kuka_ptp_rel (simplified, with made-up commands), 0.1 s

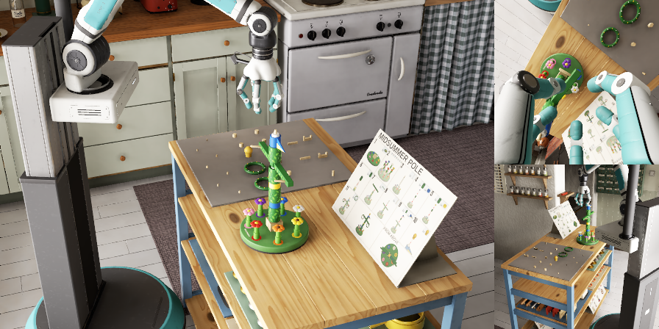R joints 11 25 93 0 62 -17, 607 -104 1185, -1 0 -100, 99 11 -1, 55, tips 0 -36 146, 34 -11 147, 21 29 147, -21 29 147, -34 -11 146. Torso joints 821. Base. Camera 740 -1981 2073, -8 86 -50, 100 9 -1

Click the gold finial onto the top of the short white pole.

PTP_REL {A1 -1.99, A2 -0.32, A3 2.20, A4 0.03, A5 -1.89, A6 1.97}
GRIP(55.4)
